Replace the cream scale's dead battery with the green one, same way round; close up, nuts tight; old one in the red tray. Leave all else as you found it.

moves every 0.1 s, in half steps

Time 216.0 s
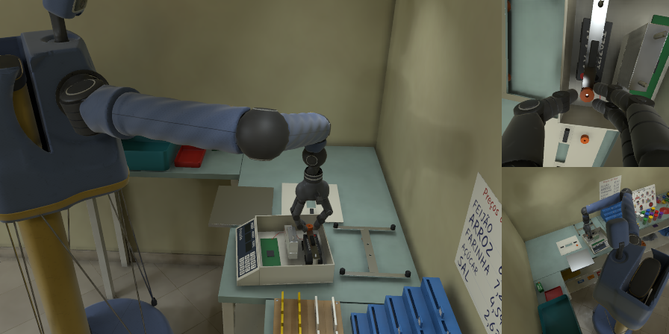C530 R550744575500600500400500497024t500476677i515523678m485523678e506615486

R496496500502600501500e499512497
R496496500500598500500
R497496501500594500500
R496498498500596500500e499514497
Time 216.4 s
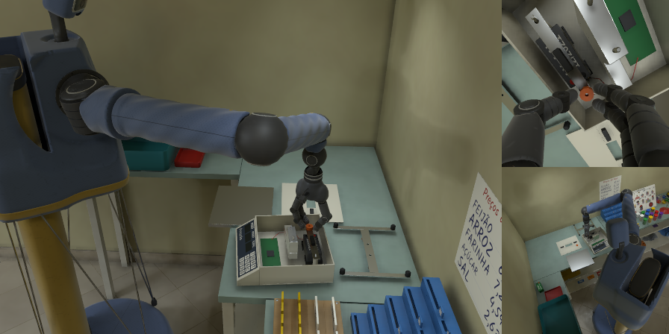C530 R550744575500600500423500564024t500476677i515523678m485523678e505618485

R496498498500596500500e500504500
R496496500500594500500e500500500
R495496502502592501500
R495496502502594501500e500512500
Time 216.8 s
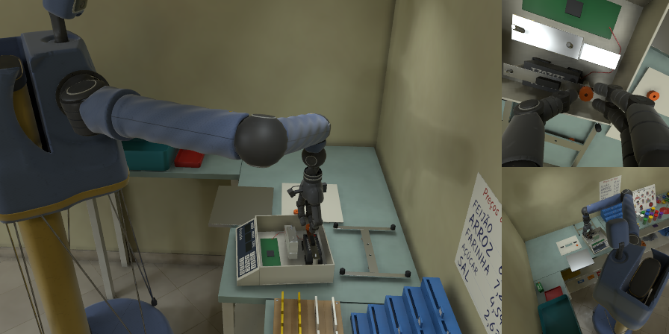C530 R550744574500600500481500598024t500476677i515523678m485523678e505618484

R496496500500596500500
R497498501500596500500
R496502500500596500500e499514497
R496502500500584500500
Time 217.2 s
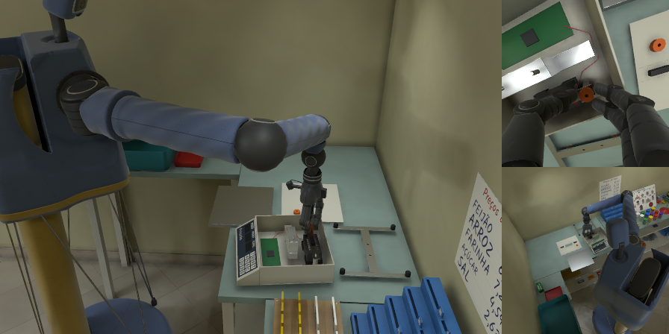C530 R549745574500600500549500587024t500476677i515523678m485523678e505621484

R497498503500548500500
hold
R499496502500502500500
R497496501
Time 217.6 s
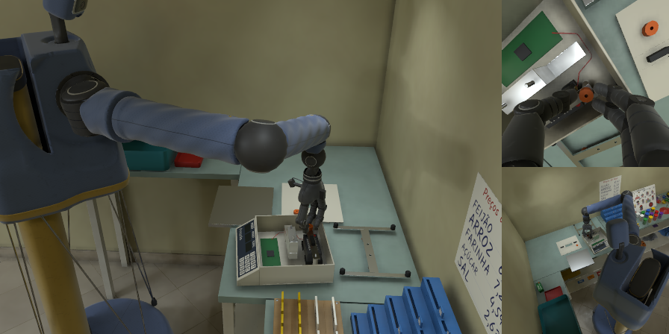C530 R550745574500600500561500579024t500476677i515523678m485523678e505622484

hold
Rt500505500i500495500m500494500
R497496501501498498500
R497496501501494498500t500502500i500499500m500499500
R497496501500492500500t500503499i500498499m500498499
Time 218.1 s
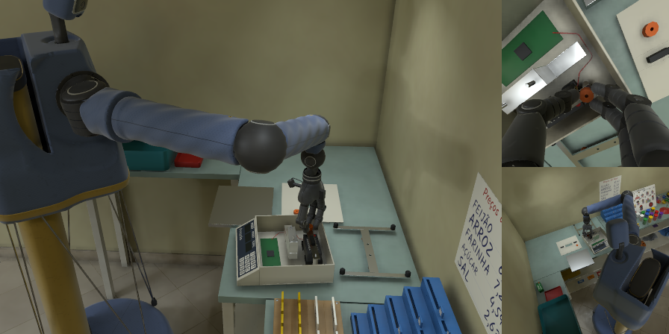C530 R549745574500600500559500581017t500479677i515519678m485519678e504622483

R497498501500490500500t500507497i500495498m500496498
R499498502500488500500t500511496i500492497m500492497
R499496502500486500500
R499496502500480500500t500511496i500493498m500493498
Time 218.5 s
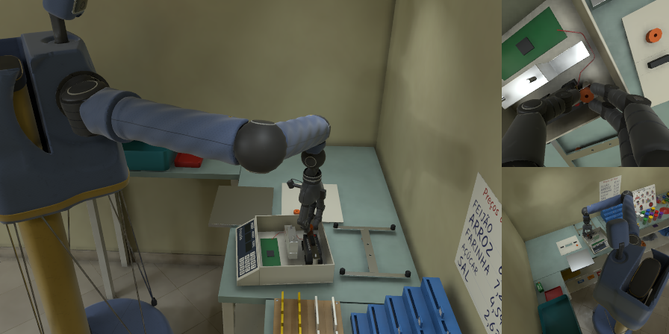C530 R549745574500600500552500585014t500481676i515517677m485516677e504622483

R499496502500466500500i500493498e503494503
R499496502498436499500
R499496502499412497500
R499496502501402498500e499492502
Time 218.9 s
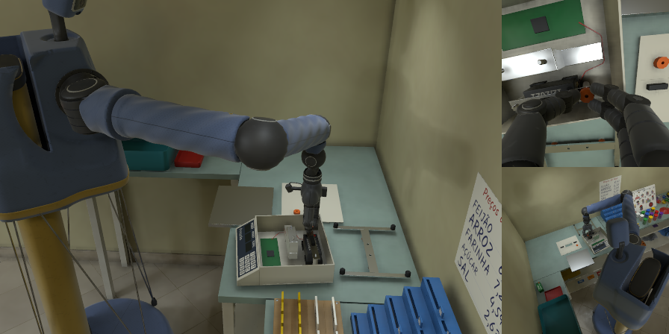C530 R550745574500600500512500599013t500481676i515517677m485516677e505620484

R499496502500402500500
R499496502498402499500
R498496504498402499500e504490506
R498496504500402500500
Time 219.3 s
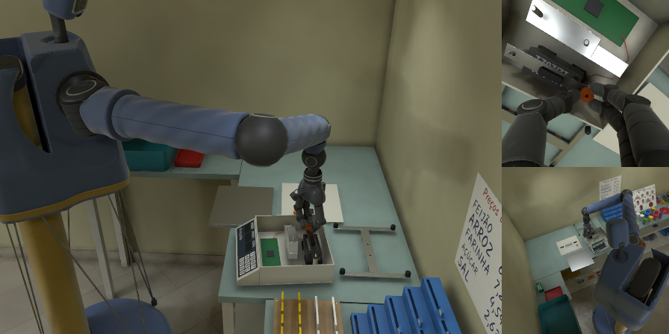C530 R550745574500600500444500583013t500481676i515517677m485516677e505618485

R498496504500402500500e502486505
R498496504498402499500
R498496504499400497500
R498496504500402500500e504492506
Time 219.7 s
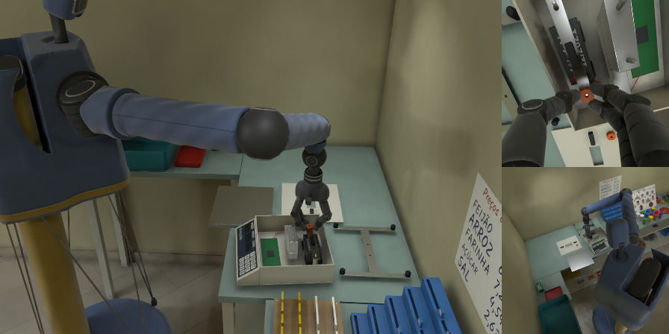C530 R550745575500600500403500525013t500481676i515517677m485516677e506615486

R497496503500402500500
R497496503499402497500e503486508
R497496503499402497500
R497496503500402500500
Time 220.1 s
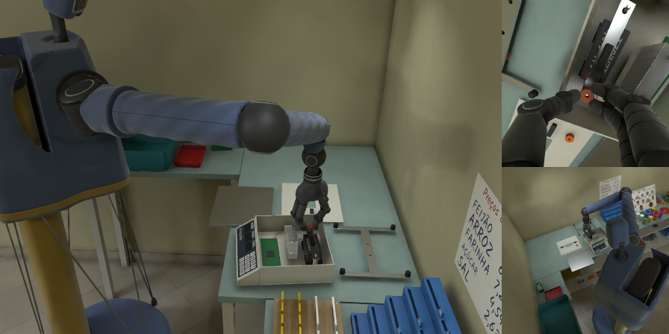C530 R550745575500600500411500454013t500481676i515517678m485516677e506612488

R497496501500404500500e503490508
R496498500500402500500
R496498500499402497500e501484507
R497498501499402497500
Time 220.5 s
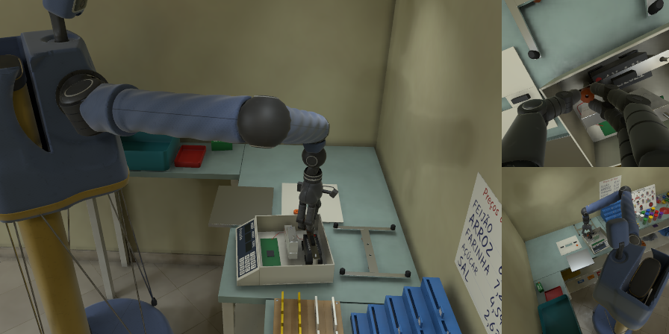C530 R550745575500600500463500407013t500481676i515517678m485516677e506608489

R497496501498402499500
R497496501500402500500e503490508
R497498501500404500500
R496498498500402500500e501484507
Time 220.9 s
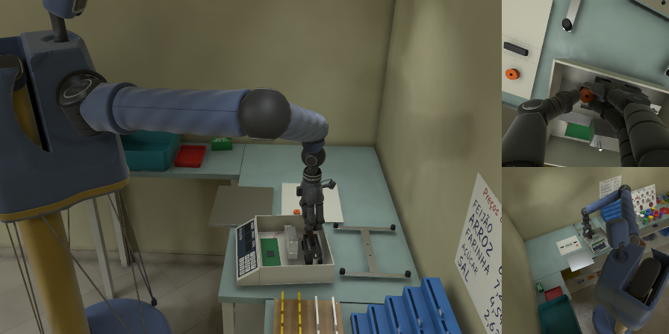C530 R549745575500600500533500406013t500481676i515517678m485516677e507605491

R496496498500412500500
R497494501500450500500
R497492501e499512493
hold
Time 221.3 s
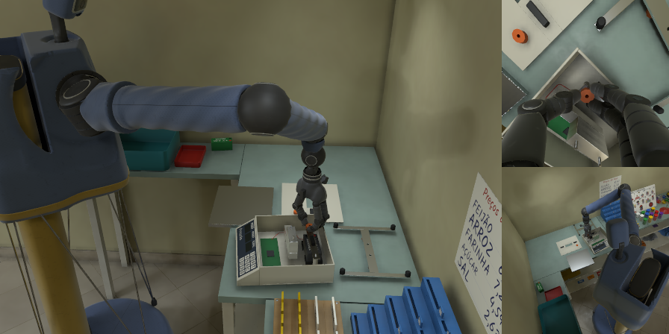C530 R549744575500600500568500427013t500481676i515517678m485516677e507604491

hold
R497494501i500492497e500510496
R497490503e498516490
R497486501e497520488
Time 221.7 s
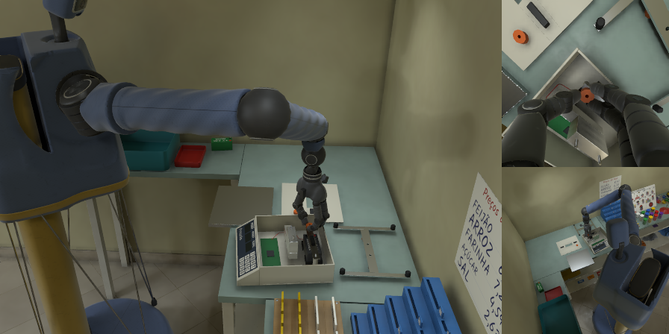C530 R549744575500600500568500427013t500481676i515517678m485516677e506606490

R497480501e495514487
R496468500e492514483
R496452505500504500500e491516481
R495432515500512500500
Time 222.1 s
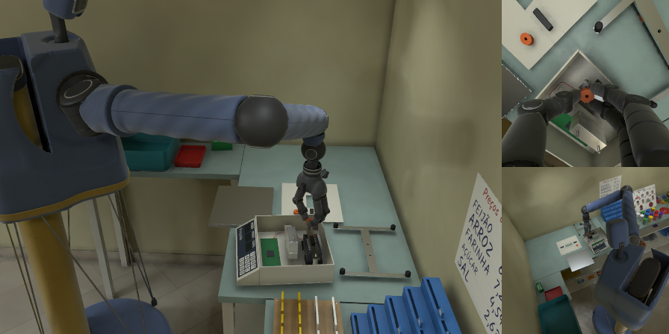C530 R549738575500600501567501426013t500481676i515517678m485516677e504608486

R496422535498524499500
R494438574498538499500
R491466605500550500500e542472584
R491496620499556502500e550480600
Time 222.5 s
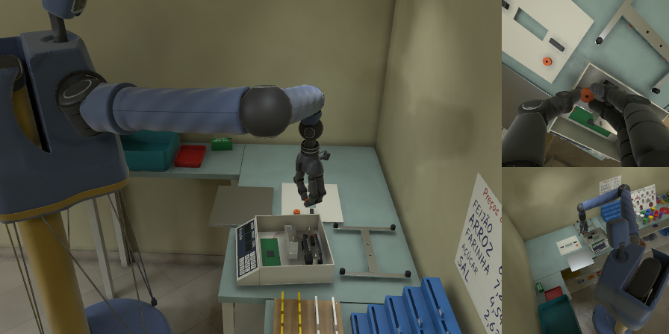C530 R548726589501600500546500411013t500481676i515517678m485516677e509603495

R493512621500558500500e549498602
R491530616502558501500e546520599
R489540609502554501500e543530597
R492550603503552499500e539540596
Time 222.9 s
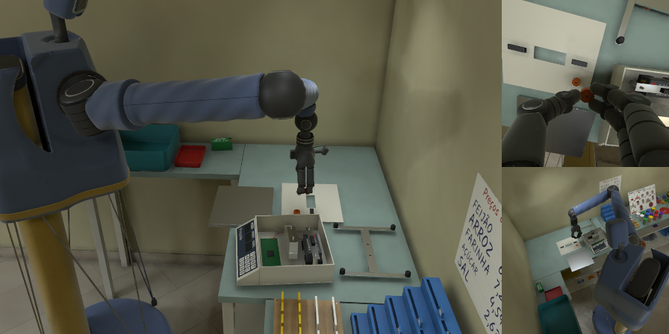C530 R546732613499600500506500400013t500481676i515517678m485516677e518604517

R492556599501550498500
R491556590501544498500
R492552577503538499500
R494554554503528499500
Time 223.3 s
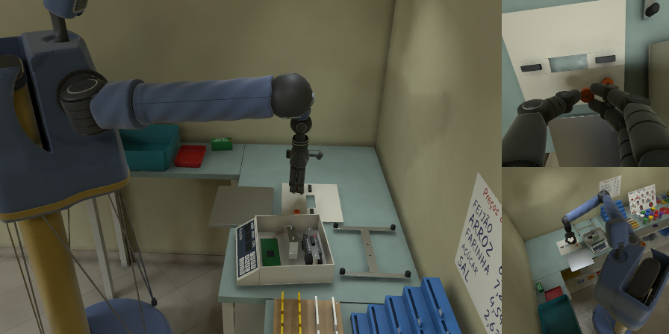C530 R545744633500600499473499404013t500481676i515517678m485516677e524613536

R494556533503520499500
R496552514501512498500e506552516
R498544505501506498500
R497532501
